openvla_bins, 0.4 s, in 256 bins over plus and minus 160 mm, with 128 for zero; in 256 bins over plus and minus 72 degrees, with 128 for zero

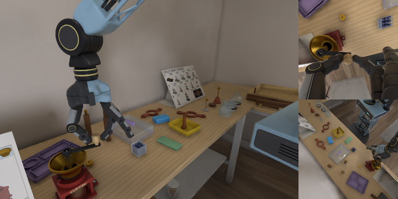R -162 109 488, 2 94 34, 91 -16 38, 20, tips 0 -24 176, 30 100 175, 0 20 178, -30 98 175. Camera 467, -1 -94 -34

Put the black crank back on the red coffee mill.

128 132 129 128 128 128 10 128 128 128 128 128 128 128 128 128 128 128 128
